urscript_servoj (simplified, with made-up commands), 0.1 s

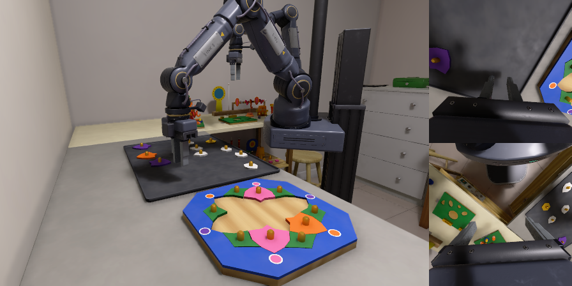R joints -30 10 4 107 -18 75 41, 342 -90 281, 0 0 -100, 0 100 0, 110. L joints 32 32 -25 87 1 48 6, 354 575 66, 0 0 -100, -86 52 0, 28. Torso joints 510. Base. Camera 56 1183 304, 29 -92 -27, -95 -30 -2
right: servoj([-0.5225, 0.1774, 0.0736, 1.8654, -0.3124, 1.3151, 0.7085])
right: rq_move(0)
left: servoj([0.5580, 0.5551, -0.4415, 1.5113, 0.0190, 0.8326, 0.1102])
left: rq_move(190)
set_torso([0.510])
set_base([0.000, 0.000, 0.0000])

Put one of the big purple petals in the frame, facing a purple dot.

left: servoj([0.4474, 0.5934, -0.4363, 1.4930, -0.0113, 0.8438, 0.1910])
set_base([0.000, 0.000, -0.0004])
